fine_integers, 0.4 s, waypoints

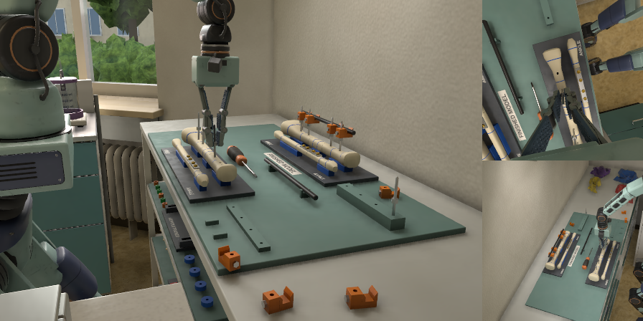R 406 98 112, -4 -4 -100, -100 4 4, 11. Base. Camera 131 -843 357, 32 90 -29, 94 -34 0
40643,9827,11239,21446,-22198,-16,1055,0,0,0

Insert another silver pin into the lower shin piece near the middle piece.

40682,9848,10993,21424,-22171,-14,602,-12,9,0
